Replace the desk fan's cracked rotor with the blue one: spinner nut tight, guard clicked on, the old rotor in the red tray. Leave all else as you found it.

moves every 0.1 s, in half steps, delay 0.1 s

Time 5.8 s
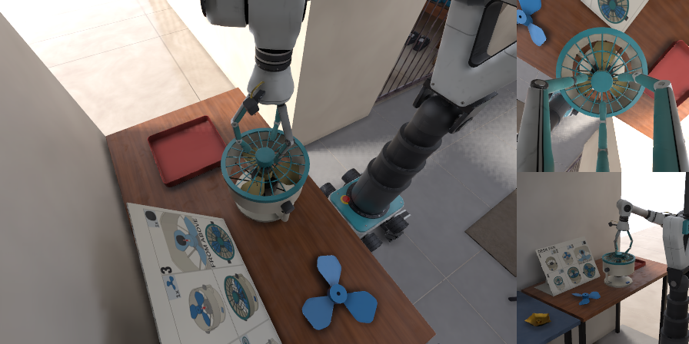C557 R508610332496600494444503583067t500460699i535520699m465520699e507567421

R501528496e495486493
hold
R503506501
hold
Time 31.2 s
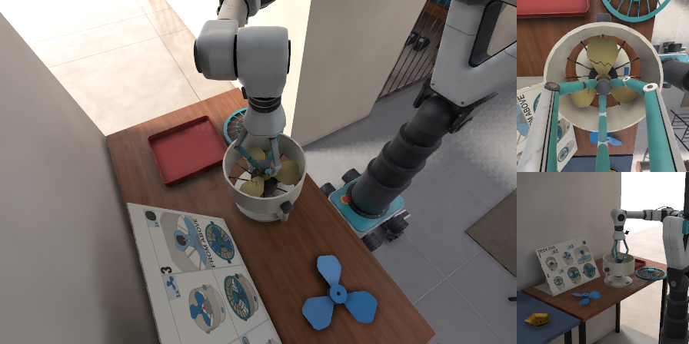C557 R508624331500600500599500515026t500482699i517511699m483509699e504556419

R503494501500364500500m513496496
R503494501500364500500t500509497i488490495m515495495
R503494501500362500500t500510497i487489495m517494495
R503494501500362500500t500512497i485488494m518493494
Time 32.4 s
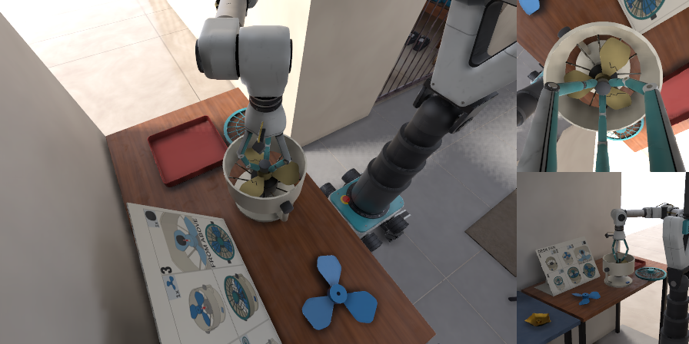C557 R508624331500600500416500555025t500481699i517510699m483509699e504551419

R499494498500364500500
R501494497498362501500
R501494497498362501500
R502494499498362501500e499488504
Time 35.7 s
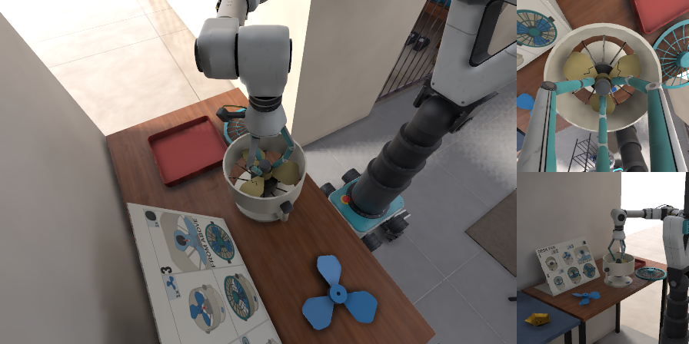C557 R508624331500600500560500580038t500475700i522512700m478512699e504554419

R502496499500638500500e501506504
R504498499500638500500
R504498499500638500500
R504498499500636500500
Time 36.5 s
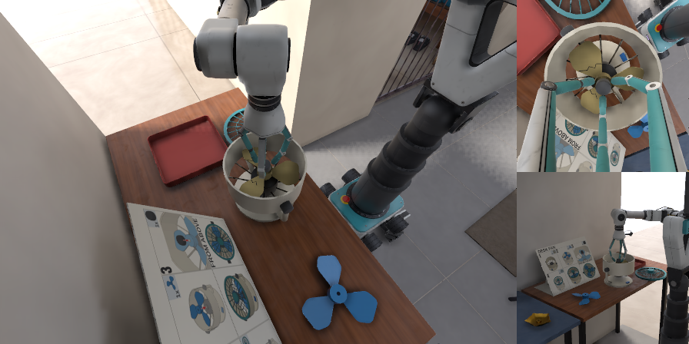C557 R507624331501600500567500425038t500475700i522512700m478512699e505558419

hold
hold
hold
hold
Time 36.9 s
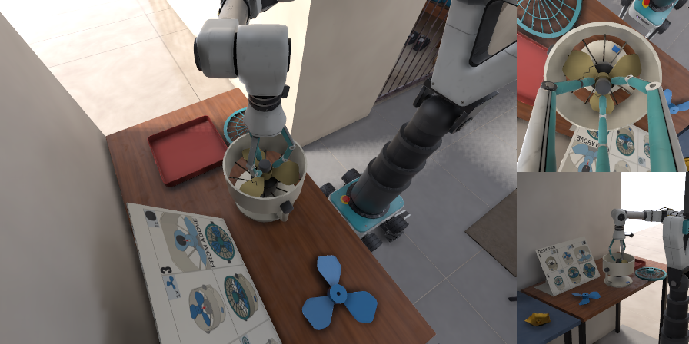C557 R508624331500600499550499413038t500475700i522512700m478512699e505559419

Rt500503500i497499500m502499500
Rt500505500i495498500m504498500
R503496501t500505500i495497500m504498500
Rt500505500i496497500m504498500
R502496499t500502499i497498499m502499499
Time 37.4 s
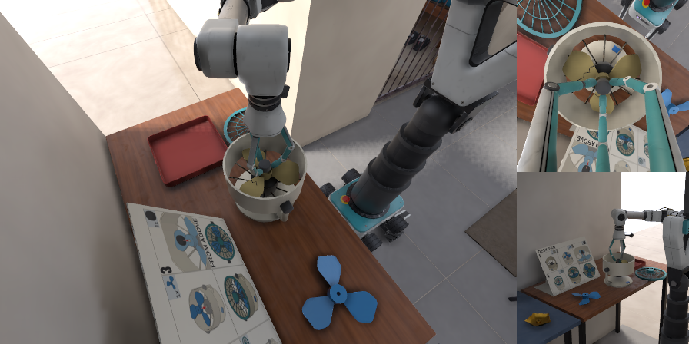C557 R508624331501600500550499414029t500479700i518511700m481511700e505559419

Rt500506498i491495497m508496497
Rt500509497i487492495m512493496
Ri487492495
R504496499500492500500
R504496499500454500500e498488505
R502496499500410500500m511495497
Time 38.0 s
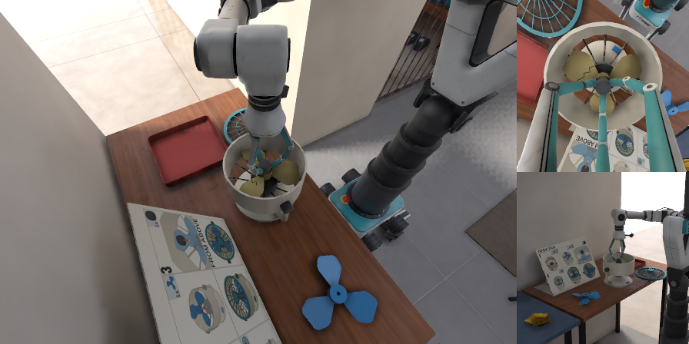C557 R508624331501600500557499418026t500481699i517510699m483509699e505559419

R502496499501378502500
R502496499501366502500
R502496499500364500500
R502496499500364500500
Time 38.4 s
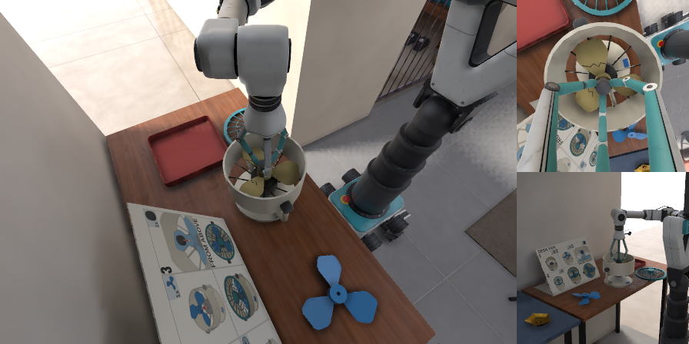C557 R508624331500600500596500471026t500481699i517511699m483509699e504557419

R502496499500364500500
R502496499501362502500
R503496501500362500500
R503496501500362500500t500509497i487489495m515494495
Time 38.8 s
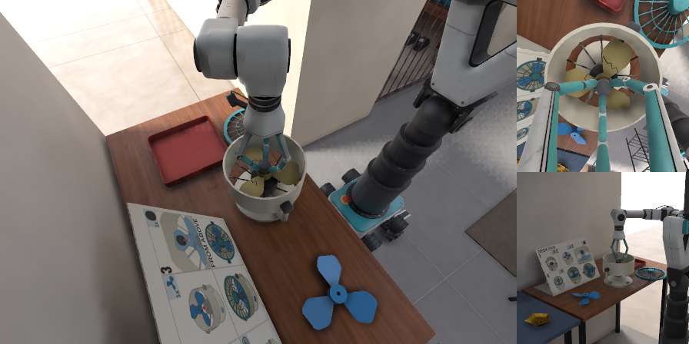C557 R508624331500600500580500560026t500482699i516511699m482510699e504555419

R503496501500364500500t500510496i486488494m517493494
R503496501501364502500t500512496i484488493m518493493e498484505
R502494499501362502500m518493494
R500494500500362500500
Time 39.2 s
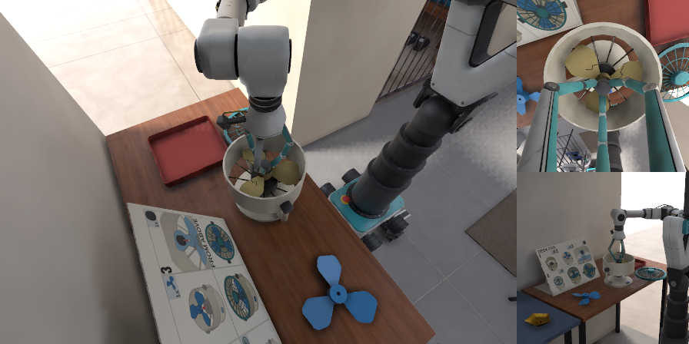C557 R508624331500600501520499598025t500481699i517510699m483509699e504554419

R500494500500362500500
R500494500498364501500
R502494499498364501500
R500494500498362501500
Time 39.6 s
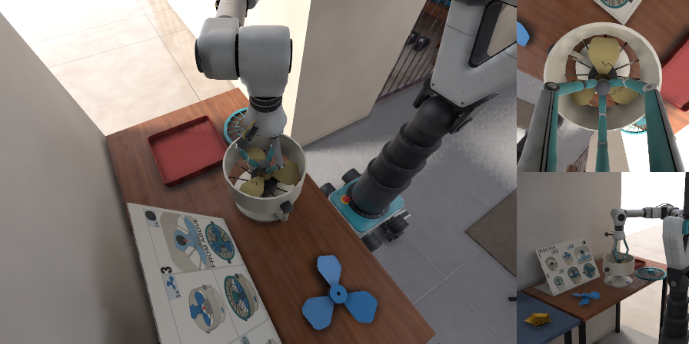C557 R508624331500600500441500580025t500481699i516510699m483509699e504552419

R500494500500362500500
R500494500500362500500
R502494499500364500500e499488504
R502494499498364501500i484490494m517495495
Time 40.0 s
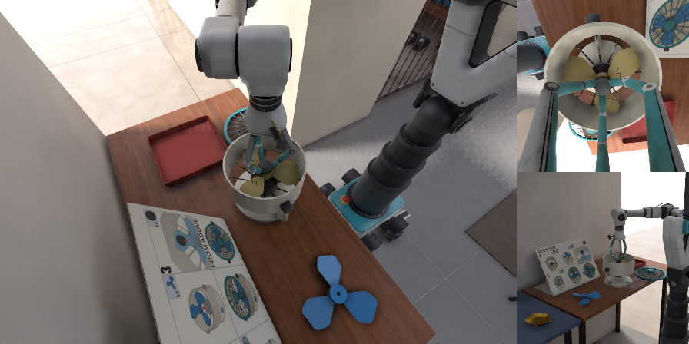C557 R508624331500600500400500509025t500481699i517509699m483509699e503551419

R502494499498364501500
R501494497500362500500t500510497i486492495m514496496
R501494497500362500500t500508498i488493496m511497497
R501494497500370500500
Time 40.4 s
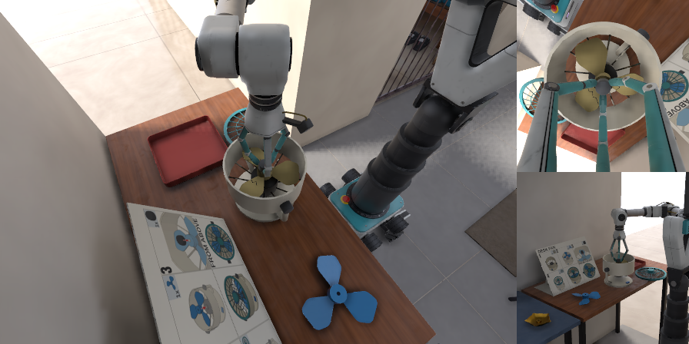C557 R508624331500600500426500433026t500481699i517509699m484510699e503549420

R502494499500410500500t500510497i486492495m513495496
R502496499500454500500t500512497i484491494m514494496
Rt500513496i482490493m516493495
hold
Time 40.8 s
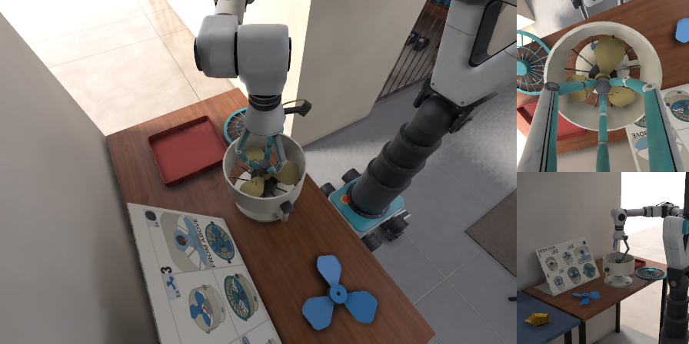C557 R507623331500600500468500405025t500481699i518509700m484509699e503549420

hold
R504494499500504500500t500508498i488494496m509496497
R504494499500514500500t500503499i496498499m503499499
R504496499500552500500t500499500i501500500m499500500
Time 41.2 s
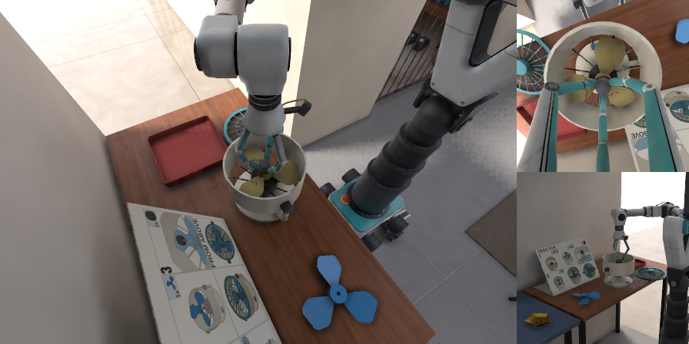C557 R507623331500600500465500406026t500480699i518509700m484510699e503549420

R504496499500594500500t500499500i501501500m499500500e501498502
R504496499500624500500t500499500i501501500m498500500
R504496499500634500500t500498500i501502500m498501500
R504498499500636500500t500497500i502502500m497502500
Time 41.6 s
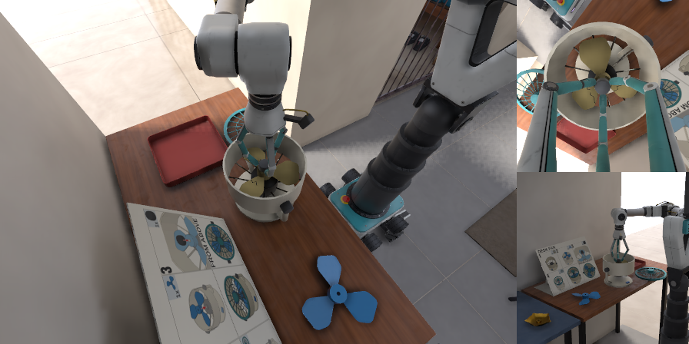C557 R507623331500600499422500438031t500478699i520510700m482511699e503549419

R502498499500636500500m498501500
R502498499500636500500t500499500
R502498499500638500500m499500500
R504498501500638500500m499501500
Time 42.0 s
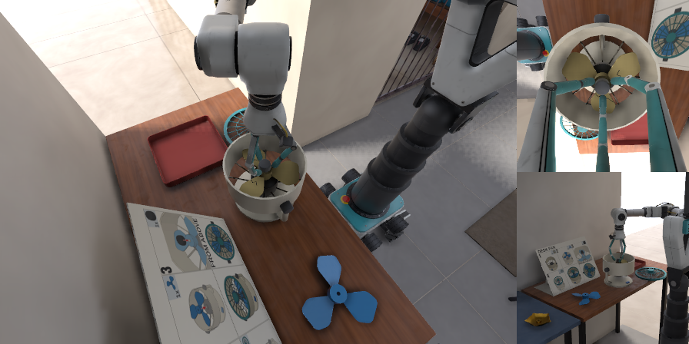C557 R507623331500600500401500516036t500475699i522512700m480512699e503550419

R504498499500638500500t500499500e501504502
R504498501500636500500i500501499
R502498499500636500500
R502498499500636500500
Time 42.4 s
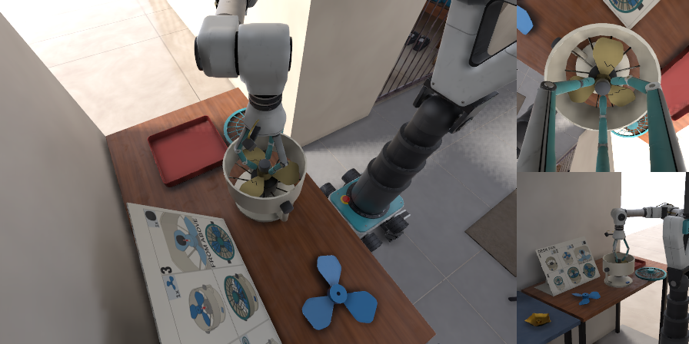C557 R508623331500600500455500589037t500474699i522513699m479513699e504552419

R502498499502638499500
R504498499502638499500
R504498499501638502500
R504498499501636502500
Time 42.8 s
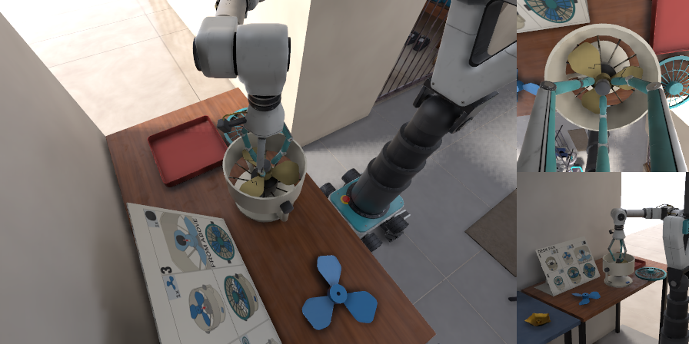C557 R508623331500600500536500593038t500474699i522513699m479513699e504554419

R502496499501636502500e501504502
R502496499500636500500
R502498499500638500500
R504498501500638500500
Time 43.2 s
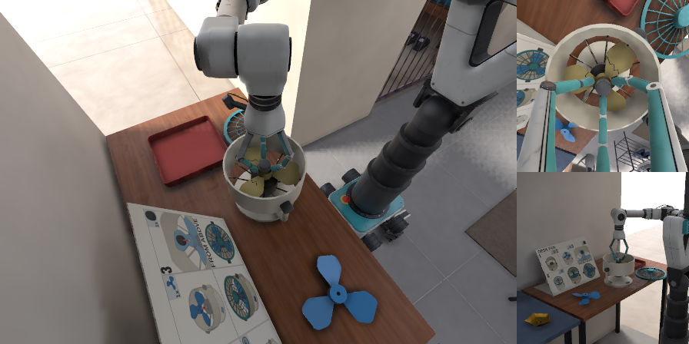C557 R507623331500600500589500546038t500474699i522513699m479513699e504554419

R504498501500638500500
R504498499500636500500
R502498499500628500500
R502498499500590500500
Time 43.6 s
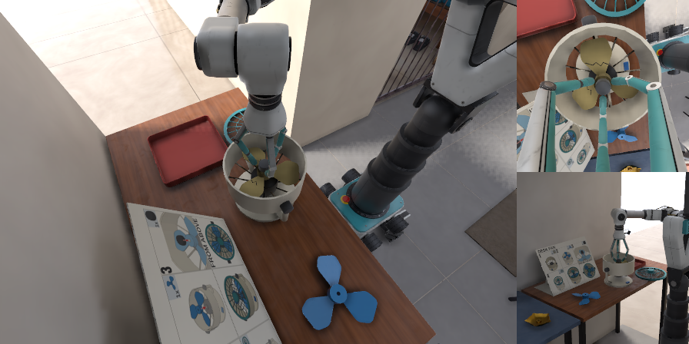C557 R508623331500600500593500464038t500474699i522513699m479513699e504557419

R502498499500546500500
hold
hold
hold
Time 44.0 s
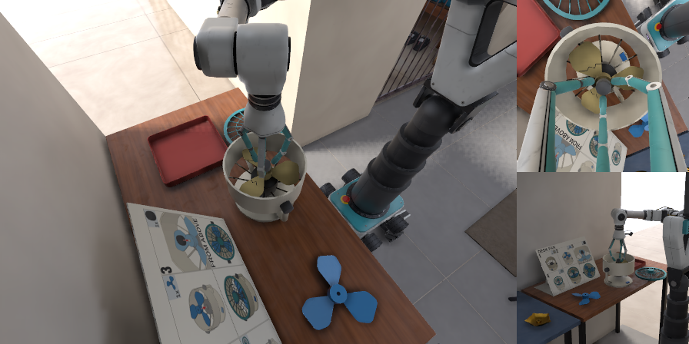C557 R507623331500600500579499439037t500474699i522513699m479513699e505558419

Rt500503500i499499500m501499500
Rt500505500i497498500m503498500
Rt500505500
Rt500505500i497498500m503498500
Ri496498500m503498500
Rt500501500i499500500m500499500
Rt500506498i493496498m507496498
